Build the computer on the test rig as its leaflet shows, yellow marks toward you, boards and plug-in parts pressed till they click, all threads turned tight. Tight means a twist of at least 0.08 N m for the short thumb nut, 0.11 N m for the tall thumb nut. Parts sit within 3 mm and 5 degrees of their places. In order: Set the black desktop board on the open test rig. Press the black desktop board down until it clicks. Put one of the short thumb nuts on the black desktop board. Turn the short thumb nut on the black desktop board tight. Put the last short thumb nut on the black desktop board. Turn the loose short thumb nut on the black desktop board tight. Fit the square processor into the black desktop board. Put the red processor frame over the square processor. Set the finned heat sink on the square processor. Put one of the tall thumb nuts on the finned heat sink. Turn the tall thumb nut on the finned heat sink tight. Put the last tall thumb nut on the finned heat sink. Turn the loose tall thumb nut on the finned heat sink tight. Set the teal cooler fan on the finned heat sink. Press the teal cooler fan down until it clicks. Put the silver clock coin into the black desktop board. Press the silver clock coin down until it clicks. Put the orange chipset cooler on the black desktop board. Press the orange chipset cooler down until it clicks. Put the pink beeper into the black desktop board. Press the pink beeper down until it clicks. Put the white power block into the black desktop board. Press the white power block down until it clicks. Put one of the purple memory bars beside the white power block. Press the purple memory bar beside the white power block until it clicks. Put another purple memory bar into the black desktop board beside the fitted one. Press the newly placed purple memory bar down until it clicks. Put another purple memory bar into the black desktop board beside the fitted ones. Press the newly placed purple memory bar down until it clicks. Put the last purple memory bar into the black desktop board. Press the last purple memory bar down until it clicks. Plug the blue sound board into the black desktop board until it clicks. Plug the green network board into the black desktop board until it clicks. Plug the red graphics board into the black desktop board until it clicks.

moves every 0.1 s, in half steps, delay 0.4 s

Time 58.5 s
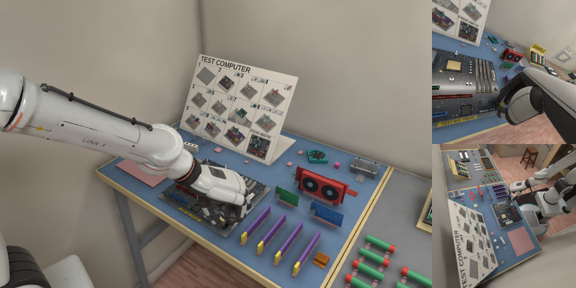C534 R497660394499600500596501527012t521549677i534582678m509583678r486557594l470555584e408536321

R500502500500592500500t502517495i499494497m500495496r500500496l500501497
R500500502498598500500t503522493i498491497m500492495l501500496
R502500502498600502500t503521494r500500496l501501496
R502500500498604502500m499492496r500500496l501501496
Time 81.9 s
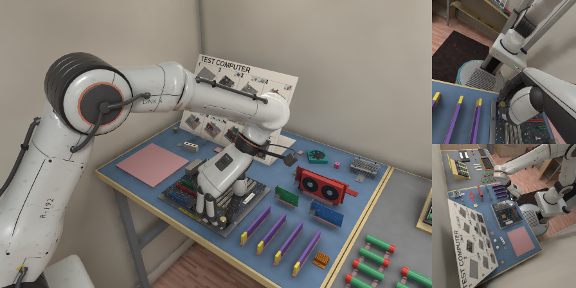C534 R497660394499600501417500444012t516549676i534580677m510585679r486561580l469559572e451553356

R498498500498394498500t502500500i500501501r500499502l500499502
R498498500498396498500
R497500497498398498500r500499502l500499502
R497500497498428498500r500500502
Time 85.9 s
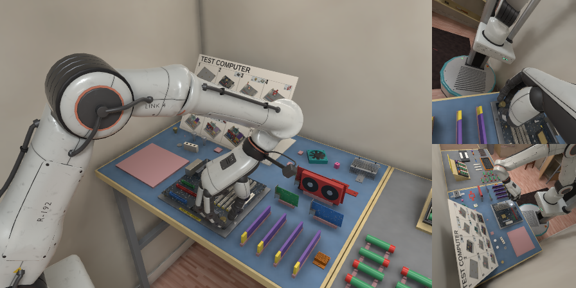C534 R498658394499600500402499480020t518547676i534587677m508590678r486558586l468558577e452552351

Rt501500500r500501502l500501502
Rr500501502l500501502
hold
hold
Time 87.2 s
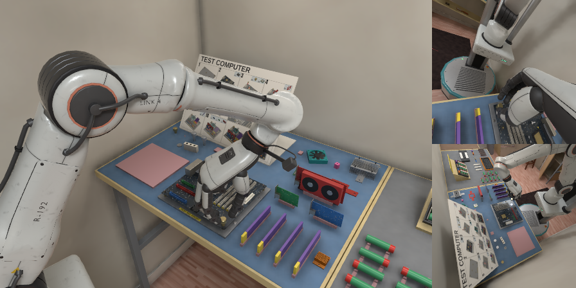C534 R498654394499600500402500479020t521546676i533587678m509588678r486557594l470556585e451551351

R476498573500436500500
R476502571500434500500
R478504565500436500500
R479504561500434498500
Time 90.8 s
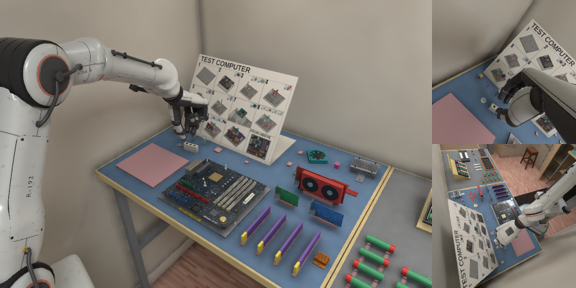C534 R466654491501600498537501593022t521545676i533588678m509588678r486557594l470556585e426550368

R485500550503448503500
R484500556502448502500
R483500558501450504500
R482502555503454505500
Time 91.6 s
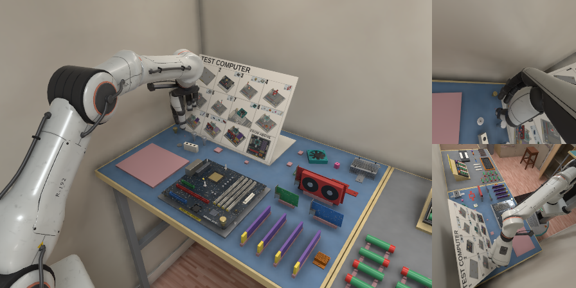C534 R458655513501600499465501594022t521545676i533588678m509588678r486557594l470556585e437572389

R496498509
hold
R500496498502500502500
hold
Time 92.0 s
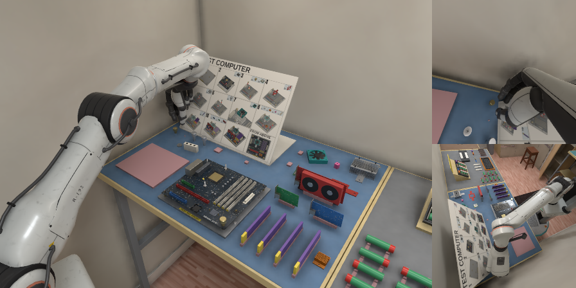C534 R456656520501600499448501585022t521545676i533588678m509588678r486557594l470556585e440590398

hold
hold
hold
hold
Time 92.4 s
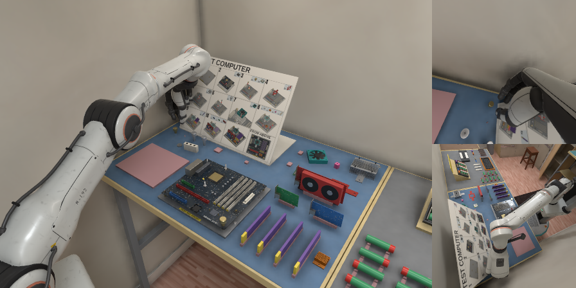C534 R456656521500600500447500585022t521545676i533588678m509588678r486557594l470556585e440592399

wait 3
R486506491
R475516484
R475524482
R484530488
R491530494
R497522495
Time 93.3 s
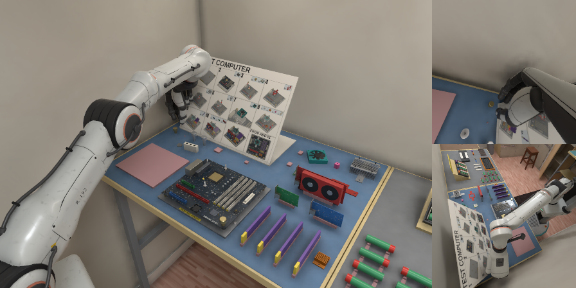C534 R454658520499600500447500585022t521545676i533588678m509588678r486557594l470556585e439587398

R501510496
hold
hold
hold
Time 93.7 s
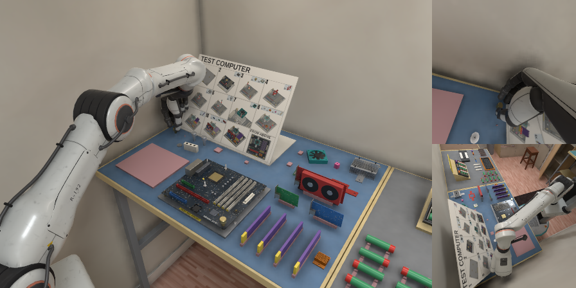C534 R451664518500600500447500585022t521545676i533588678m509588678r486557594l470556585e438585397

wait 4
R498496498t500505500i500495500m500495500
hold
Ri500495500m500494500
Rt500504500i500495500m500494500
Rt500504500i500495500m500498500
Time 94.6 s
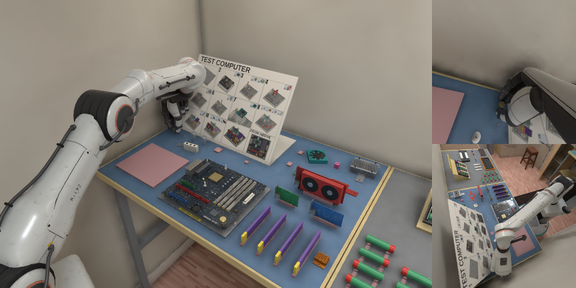C534 R451665518499600500447500585020t521546676i534587678m509587678r486557594l470556585e438585397

Rt500499500i500495500m500500499
R501498496i500494500
Rt501508498i499497499m500494498r500500499l501500499
Rt501515496i499497498m499492498r500500496l501500496
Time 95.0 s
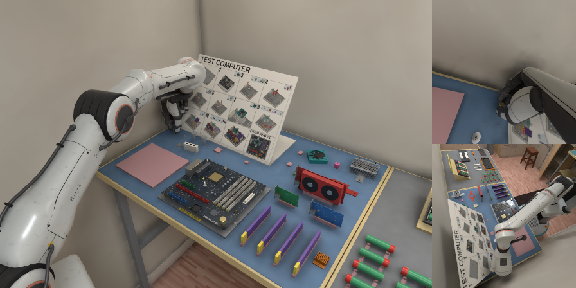C534 R451665518499600500447500585010t521550677i534580678m509582679r486557594l470556585e438585397

Rt502516495i499496497
Rm499492497r500500496l501501496
Rt501513496r500500496l501501496
Ri498494498r500501496
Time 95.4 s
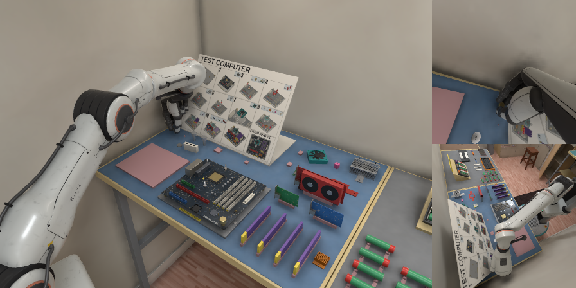C534 R451665518499600500447500585008t521550677i534578678m509581678r486557592l470556583e438585397

Rr500501496l500501497
Rt500512496r500501496l500501497
hold
Rr499501497l500501497
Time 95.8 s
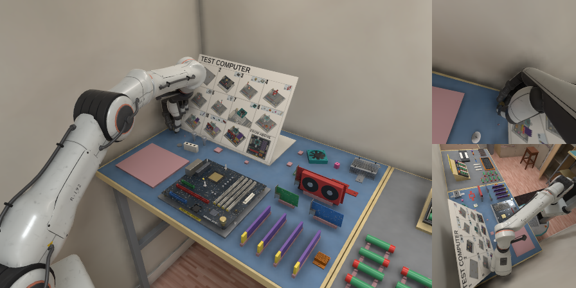C534 R451665518499600500447500585006t522552676i534578678m508581679r486557586l470557578e438585397

R500488498
R500474498t499512496r499502498l500501498
R502458492500496500500
R508444483500492500500
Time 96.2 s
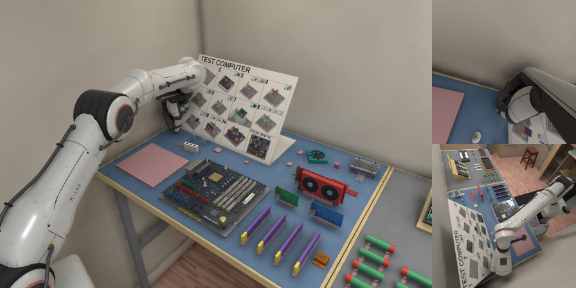C534 R451665518499600500447500585006t522552676i534578678m508581678r486558582l470558575e438585397

R520444463500486500500r500502499
R534456438500480500500t500515496i499494498m500491496
R544470420500474502500t500516495i499493498m500490496r500502499
R550482413500470502500t500518494i498492497m500489495
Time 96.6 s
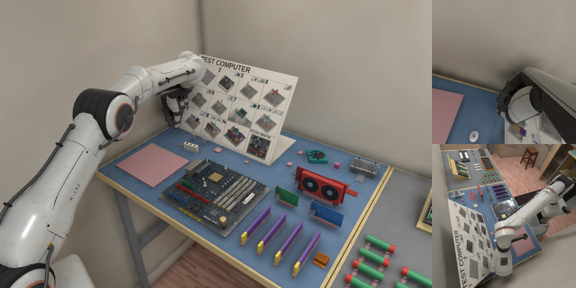C534 R452657517500600500445500583006t522552676i533578678m508581678r486559581l469559573e438583396

R552492411498466502500
R551496409496466499500
R550496411496466499500
R550494411496466501500
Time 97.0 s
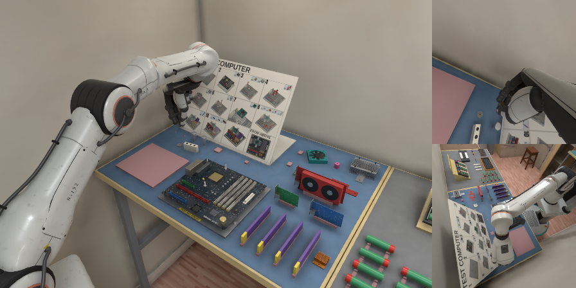C534 R461650502500600502430499572006t522552676i534578678m509581679r486561580l469559573e443575388

R553496409496466501500
R550498411496470501500
R545504416496476501500
R538514428496480501500
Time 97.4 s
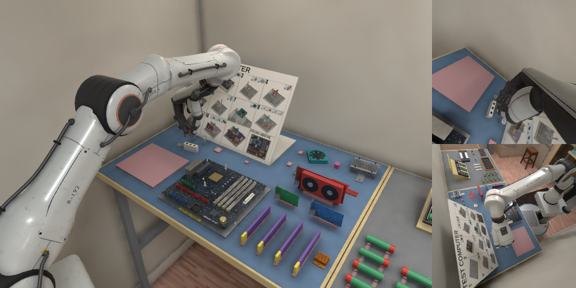C534 R473649483500600502414499552006t522552676i533578678m509581679r486561580l469559573e449573383

R528524449496486501500
R514528474496492501500
R504522491
R499510496t499515495i499494498m500491496
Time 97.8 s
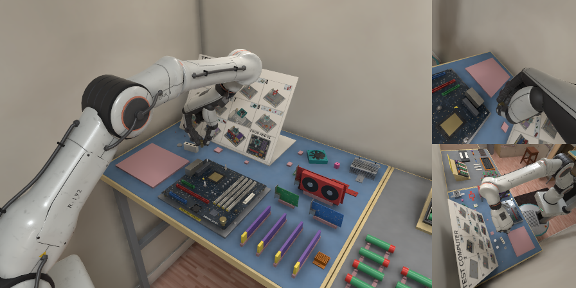C534 R482650468500600502407499536006t522552676i533578678m509581679r486561580l469559573e452571379

Rt498512496i499495498m500492496
hold
hold
Ri499496499
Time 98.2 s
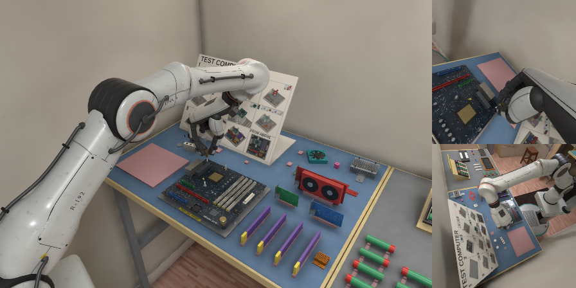C534 R485655463499600500405499531006t522552676i534578678m509581679r486561580l469559573e455573378

Rt500514496
hold
Rm499491496
Rt500515496i498495498m499490496
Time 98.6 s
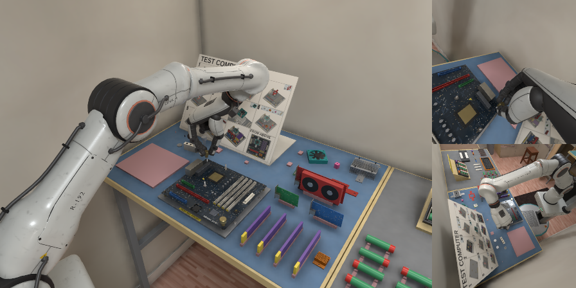C534 R484655463499600500405499531006t520551676i534577677m509581678r486561580l469559573e455573378

R500502498t500515495
R500510500498500498500
R500516502
R498516500
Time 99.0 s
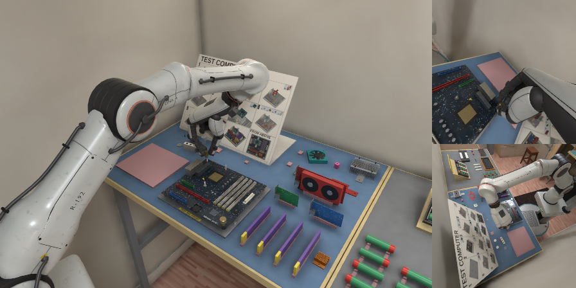C534 R484655463499600500405499531006t521552676i534577678m509582678r486561580l469559573e455573378

R498510498t500513496m500491496
hold
R500500500t500514496m500491496
Rt500516495i499493498m500490496
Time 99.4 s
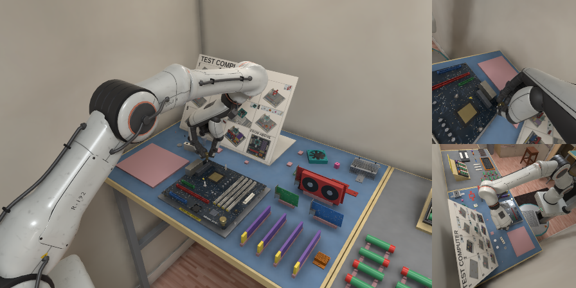C534 R485658464500600499405501531006t520552676i533577678m508581679r486561580l469559573e455574379

Rt500518494i499492497m500489495
hold
Ri498493497
R500500498500504500500
R500500498500512500500
R500500500502530500500
R500500500502558500500
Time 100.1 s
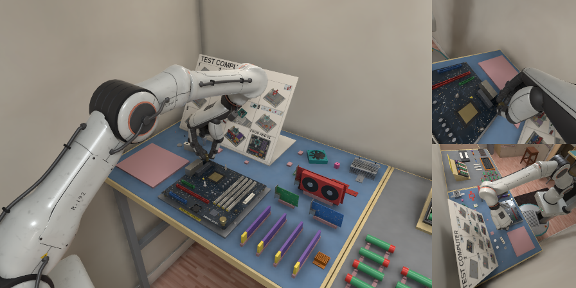C534 R484659464500600499405501531006t521552676i534577678m509581678r486561580l469559573e455574379

R500500498502578498500
R500500498502586498500
R500500498502588498500
R500500498503586497500
